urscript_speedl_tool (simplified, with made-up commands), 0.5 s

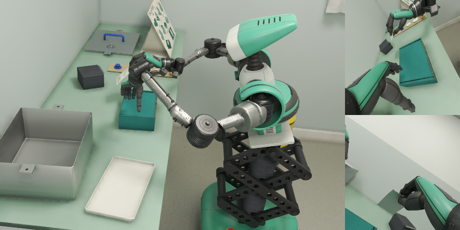R -127 816 1699, -86 49 -12, -49 -87 -8, 0, tips 15 43 124, 21 55 125, 4 54 125, -12 51 121, -27 52 109. L -93 846 1436, 1 100 -4, 33 -4 -94, 96, tips 15 11 123, 21 -104 124, 4 -104 125, -13 -105 121, -28 -103 103. Base. Camera 1814, 4 53 85, 100 -7 0

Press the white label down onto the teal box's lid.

right: speedl(in_tool([0.189, -0.049, -0.066, -0.04, -0.23, 0.12]), a=5)
right: rq_move(255)
right: set_thumb([0.000, 0.000, 0.000])
right: set_index([0.000, 0.000, 0.000])
right: set_middle([0.000, 0.000, 0.000])
right: set_ring([0.000, 0.000, 0.000])
right: set_little([0.000, 0.000, 0.000])
left: speedl(in_tool([0.000, 0.000, 0.000, 0.00, 0.00, 0.00]), a=5)
left: rq_move(0)
left: set_thumb([0.000, 0.000, 0.000])
left: set_index([0.000, 0.000, 0.000])
left: set_middle([0.000, 0.000, 0.000])
left: set_ring([0.000, 0.000, 0.000])
left: set_little([0.000, 0.000, 0.000])
set_base([0.000, 0.000, 0.000])
